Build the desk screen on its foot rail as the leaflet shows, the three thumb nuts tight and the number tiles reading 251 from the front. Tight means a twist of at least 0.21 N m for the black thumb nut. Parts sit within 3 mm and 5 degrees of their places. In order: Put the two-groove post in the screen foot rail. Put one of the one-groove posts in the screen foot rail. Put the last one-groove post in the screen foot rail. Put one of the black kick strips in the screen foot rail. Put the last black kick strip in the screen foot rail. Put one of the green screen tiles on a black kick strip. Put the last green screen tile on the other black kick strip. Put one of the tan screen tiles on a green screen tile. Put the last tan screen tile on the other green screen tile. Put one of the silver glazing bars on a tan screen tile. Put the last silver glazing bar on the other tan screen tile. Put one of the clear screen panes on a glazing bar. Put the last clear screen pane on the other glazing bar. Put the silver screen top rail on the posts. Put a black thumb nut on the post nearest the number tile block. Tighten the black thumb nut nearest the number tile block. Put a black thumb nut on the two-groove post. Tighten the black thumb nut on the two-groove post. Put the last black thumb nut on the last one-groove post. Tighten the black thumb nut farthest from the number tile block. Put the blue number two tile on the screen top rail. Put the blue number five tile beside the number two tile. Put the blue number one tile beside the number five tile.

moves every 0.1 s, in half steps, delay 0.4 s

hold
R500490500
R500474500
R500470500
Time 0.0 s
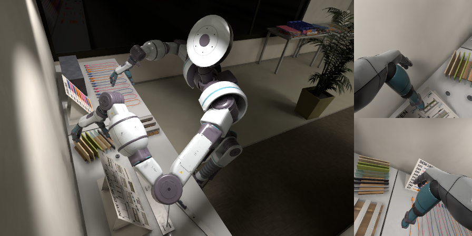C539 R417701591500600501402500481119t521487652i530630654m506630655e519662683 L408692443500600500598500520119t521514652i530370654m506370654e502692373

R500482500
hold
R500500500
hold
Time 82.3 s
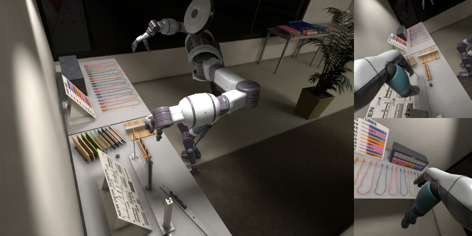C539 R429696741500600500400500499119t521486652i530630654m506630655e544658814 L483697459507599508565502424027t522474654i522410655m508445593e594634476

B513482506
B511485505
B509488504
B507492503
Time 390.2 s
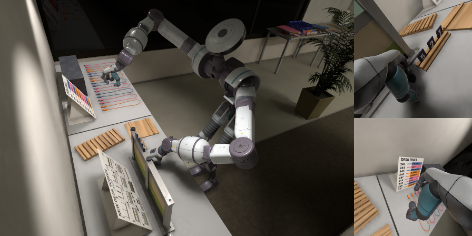C539 R402695575499600500409499542024t524527634i525589635m509554592e466609667 L478785478498600500600502496023t524472633i525413635m509446593e591682418

Lt500495500i500504501
hold
Lt500496500i500504500
Li501504501
Lt500498500i501504501
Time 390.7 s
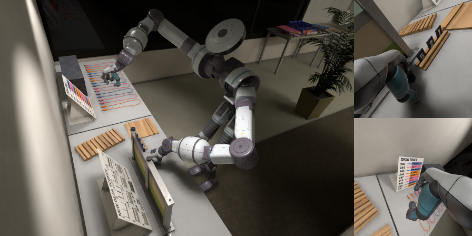C539 R402695575499600500409499542024t524527634i525589635m509554592e466609667 L478786477498600500600502496021t524471633i525415635m509446593e591682418

Lt500498500i501504501
Lt500501500i499500500
Lt500499499i500501499m500500499
L502502501t500497499i500503499m500501496
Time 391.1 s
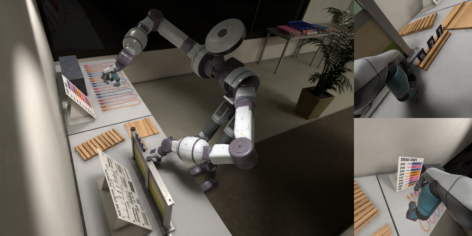C539 R402695575499600500409499542024t524527634i525589635m509554592e466609667 L478786477499600501600501496013t524466633i526420635m509446593e591682418

L500496500t500495499
L500488500i500504499m500500496
L500482500t501495498i501505498m500500496
L500470500m500500496
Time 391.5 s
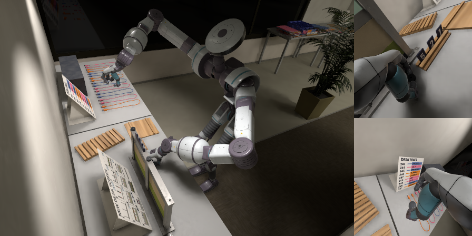C539 R402695575499600500409499542024t524527634i525589635m509554592e466609667 L478786477499600501600501496012t524466633i526422634m509446592e591682418

L501438498i501505498m500500496
L501402498m500500496e516444490
L501380498m500500496e519430490
L502376501e517432493
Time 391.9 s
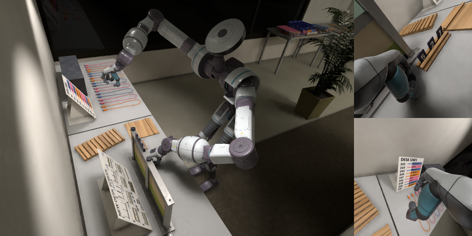C539 R402695574499600500409499542024t524527634i525589635m509554592e466609667 L478783477499600501600501497010t524464633i526422635m509446586e592680418

L502378501501502498500m500499497e518438496
L501380498e523440494
L501380498e522442496
L503378499499500497500e519444498
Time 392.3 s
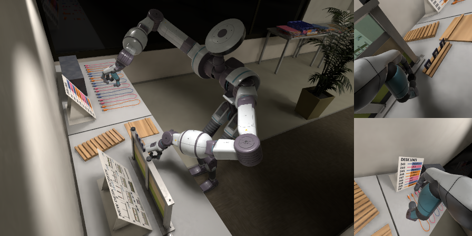C539 R402695574500600500409499542024t524527634i525589635m509554592e466609667 L478764477498600500600502497010t525464632i526422635m509446581e596669416

L501374498e515444501
L503380495e521450499
L510398472501494498500e534462500
L517420441501488498500e551476497
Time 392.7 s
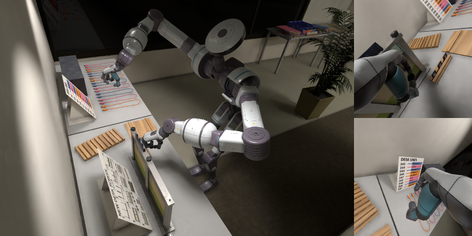C539 R402695574500600500409500542024t524527634i525589635m509554592e466609667 L478740477498600501600502496010t525464632i526422635m509445579e600657415

L525442412501480498500e564488497
L532464395501476498500e572500499
L534474387500476500500e572502501
L535478385498476499500
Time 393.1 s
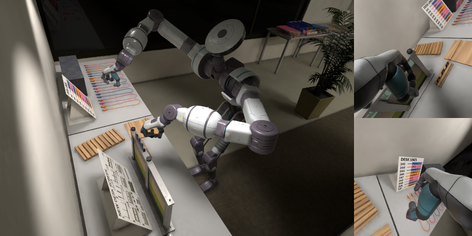C539 R401695575500600500409500542024t524527634i525589635m509554592e466609668 L480718474499600500600501499010t525464632i526422635m509445579e607650415

L532482386498474499500
L535492385500474500500
L533498384500474500500
L534498382498474499500e548510507
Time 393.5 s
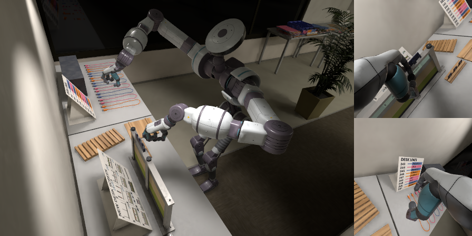C539 R402695574500600500409499542024t524527634i525589635m509554592e466609667 L486710453499600501599501514010t525464632i526422635m509445579e622650415

L533498384498474499500e540506505
L535496385498474499500e537504508
L535500385498474499500e531506505
L533498384498476499500e527506505
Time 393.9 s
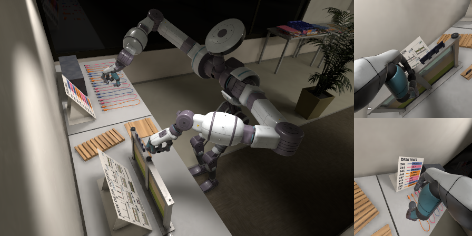C539 R402695575499600500409499542024t524527634i525589635m509554592e466609668 L493708430499600501595501531010t525464632i526422635m509445579e633653416

L534496382498476499500e521506504
L534498382500474500500e516504504
L535498385500474500500
L532500390498476499500
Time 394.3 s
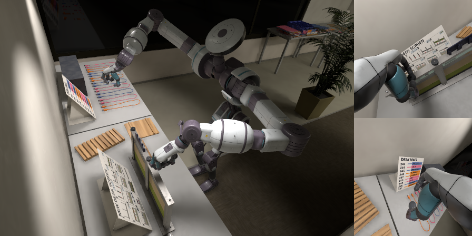C539 R402695575500600500409499542024t524527634i525589635m509554592e466609667 L499708409499600501589500546010t525464632i526422635m509445579e638654417

L524504418498482499500
L514508451497488501500
L505508482
L500508496
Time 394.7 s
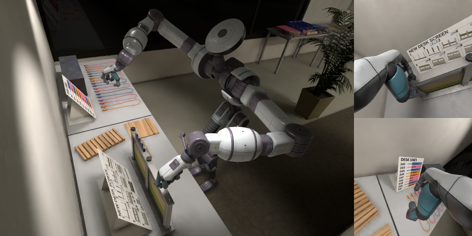C539 R402695574499600500409499542024t524527634i525589635m509554592e466609667 L507707383499600502578500562010t525464632i526422635m509445579e642655418

L499504502498500499500
hold
hold
hold
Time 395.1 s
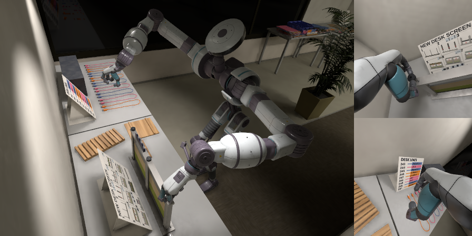C539 R402695574499600500409499542024t524527634i525589635m509554592e466609667 L510709374499600501574500568010t525464632i526422635m509445579e642656418

L496512503
L493524505498500499500
L493528505
L496522503
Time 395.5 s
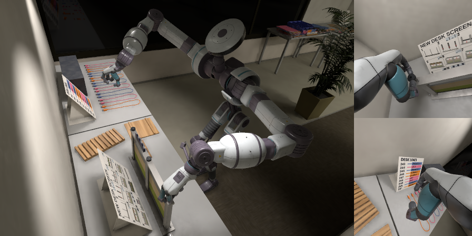C539 R402695574499600500409499542024t524527634i525589635m509554592e466609667 L510709374499600500574500568010t525464632i526422635m509445579e642656418

L500518500
L503514499
L500508500
hold
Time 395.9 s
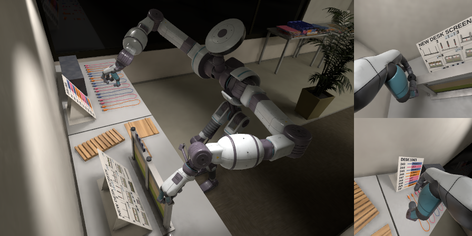C539 R401695574500600500409499542024t524527634i525589635m509554592e466609667 L509714375500600500574500568010t525464632i526422635m509445579e641657417

hold
L501504498
hold
hold
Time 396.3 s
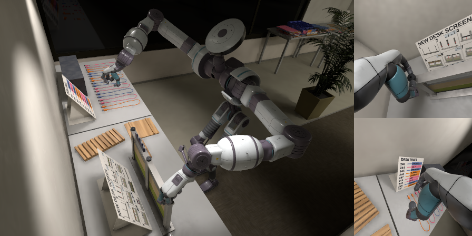C539 R402695575499600500409499542024t524527634i525589635m509554592e466609667 L509715375499600500574501568010t525464632i527422634m509445579e641657417

L499500502
L498500504499500502500
L497500501
hold
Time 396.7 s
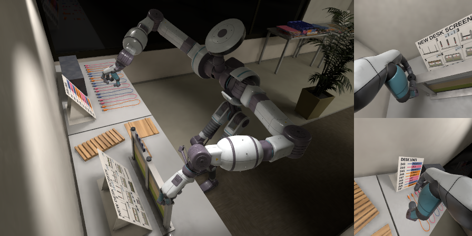C539 R402695574500600500409499542024t524527634i525589635m509554592e466609667 L509716374500600500573500568010t525464632i526422635m509445579e641657417

L499500497
L501500498
L503500499
L504500500
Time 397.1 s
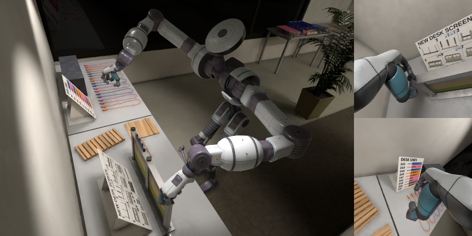C539 R402695574499600500409499542024t524527634i525589635m509554592e466609667 L509716374499600499573501568010t524464632i526422635m509445579e641657417

hold
L501502503t500496500i501506498m500499500
L500502504
hold
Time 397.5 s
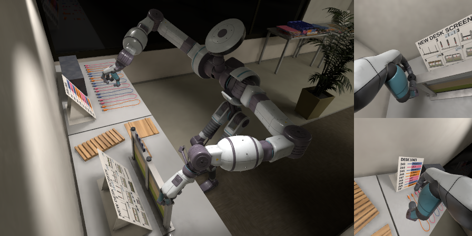C539 R402695575499600500409499542024t524527634i525589635m509554592e466609667 L509716374499600499573501568010t525464632i526422635m509445579e641657417

L499500502
L499502502
L500502500
hold
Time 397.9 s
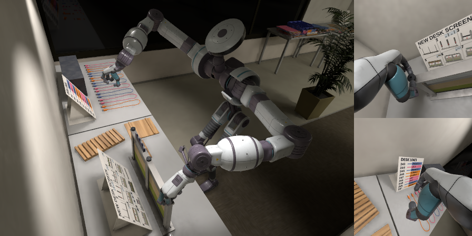C539 R401695574500600500409499542024t524527634i525589635m509554592e466609667 L509716375499600499573501568011t524464633i526422635m509444579e641657417

L500502500
hold
hold
hold
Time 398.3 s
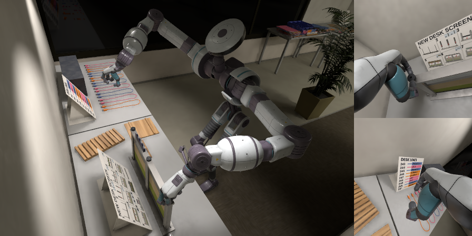C539 R402695574499600500409499542024t524527634i525589635m509554592e466609667 L509716374499600499573501568011t524464634i527422635m509444579e641657417

L500506500
L500510500
hold
hold
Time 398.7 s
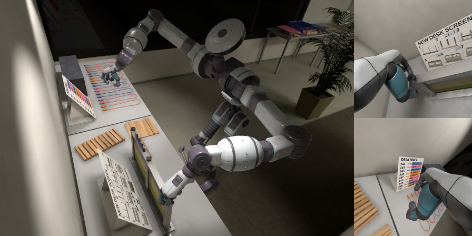C539 R402695574499600500409499542024t524527634i525589635m509554592e466609667 L509716374499600499573501568011t524464634i527423635m509444579e641657417

hold
Lt501497498i501504498
Lt500499500i500502500
Lt500501500i500499500
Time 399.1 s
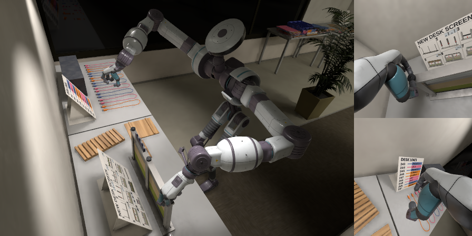C539 R402695574499600500409499542024t524527634i525589635m509554592e466609667 L509718374499600499573501568012t523465634i526421635m509444579e641658417

hold
L502502501t500501500
Lt500501500i500499500
Lt500503500i499497500
Lt500504500i499494500m500501504
Lt501503500i499494500m500500507
Lt501501500i500497500m500500507
Lm500500507
Li500501500m500501506
Lm500501505
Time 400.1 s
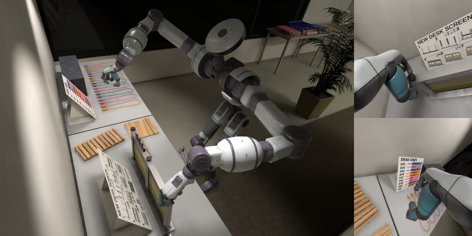C539 R402695574499600500409499542024t524527634i525589635m509554592e466609667 L509718374499600499573501568018t523469633i526416635m509445581e641658417

Lm500500503
hold
Lm500500501
L514498498
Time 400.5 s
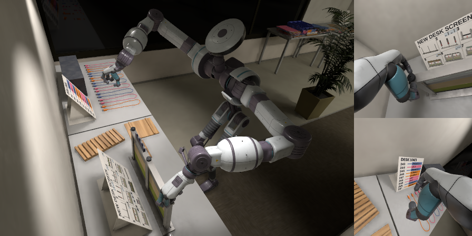C539 R402695574499600500409499542024t524527634i525589635m509554592e466609667 L509718374499600499573501568019t524469633i525415635m509446590e641658417

L540494496501500498500
L541494499
L511496506e507494499
L480500517502500501500e482488495
L470500523
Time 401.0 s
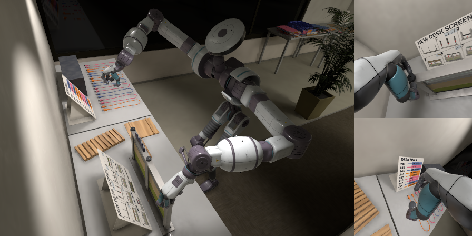C539 R401695575500600500409500542024t524527634i525589635m509554592e466609667 L510718374499600499573501568018t524469633i525415635m509446593e644658418

L472500533i501504499
L479498541i501506498
L473498522i501507498
L456498484i501506498
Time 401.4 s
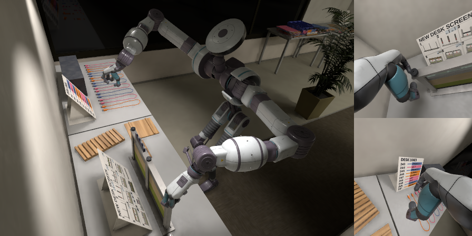C539 R402695574499600500409499542024t524527634i525589635m509554592e466609667 L513717375499600501573500568020t524469633i525411636m509446593e644657418

L460500459i500501500
L491502461i500498501
L519502472
L532498478
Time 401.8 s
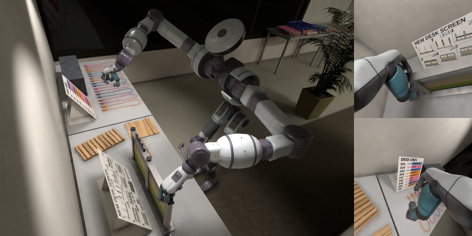C539 R402695575499600500409499542024t524527634i525589635m509554592e466609667 L507717380499600500573500568018t524469633i526416635m509446593e638656417

R504496500 L530500468t495498499
L524502458t494497498
L525504473t493496498
L542504510t495495497
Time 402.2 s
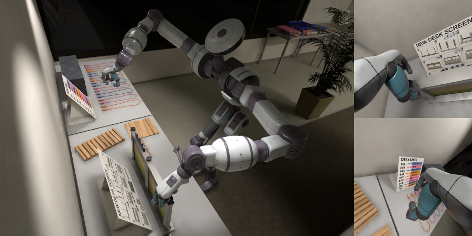C539 R401696575500600500409500542024t524527634i525589635m509554592e466609668 L505717374500600501573500568020t529471634i526415635m509446593e637657417

L538502540t499499499
L511496540t502500500
L481496528t503501501e483490494
L469500525t502501501e476486494
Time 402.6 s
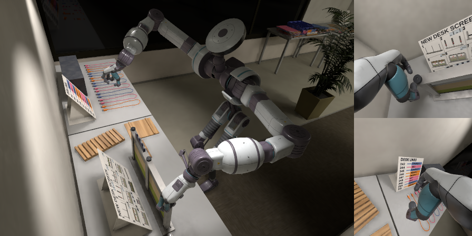C539 R402695574499600500409499542024t524527634i525589635m509554592e466609667 L511717369499600500573500568018t522469633i526415635m509446593e643658418

L468502531
L477502540i501506498
L475498523i501506498
L458496485i501505498
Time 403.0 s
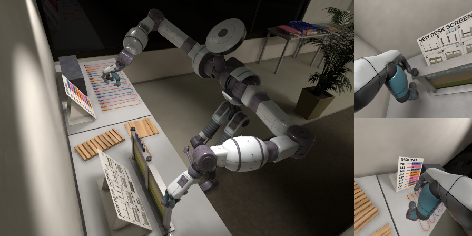C539 R402695574499600500409499542024t524527634i525589635m509554592e466609667 L513717375499600500573501569020t524468633i525410637m509446593e644657418

L460498459i500501500
L491504461i500499501
L519504472
L533500476
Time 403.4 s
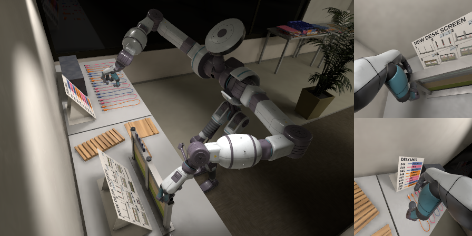C539 R402695575500600500409499542024t524527634i525589635m509554592e466609667 L507717380499600500573500568018t524469633i526416635m509446593e638656417

L530500468t495499500
L522502457t494498499i500499500
L525504473t493496498
L543506513t496496498
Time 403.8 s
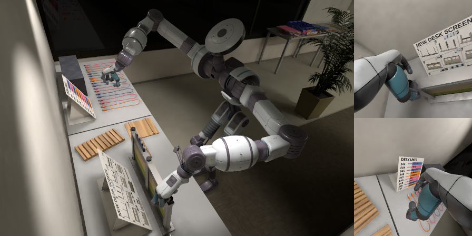C539 R401696575500600500409500542024t524527634i525589635m509554592e466609667 L505717374500600501573500568019t529470634i526416635m509446593e637656417

L540502541t500498499
L511496540t502500500
L479496527t502501500
L467500524e474488493
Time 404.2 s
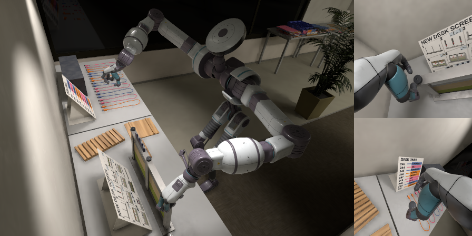C539 R402695574499600500409499542024t524527634i525589635m509554592e466609667 L511717369499600500573500568018t522469633i526415635m509446593e643658418

L468502531t501501500i501505498
L477500540i501506498
L475500523i501506498
L456496484
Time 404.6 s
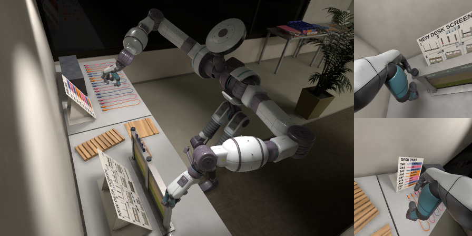C539 R402695574499600500409499542024t524527634i525589635m509554592e466609667 L513717375499600500573501569020t523468633i525410636m509446593e644658418

L460500459i500501500
L491504461i500499501
L521504473i500498501
L533498476
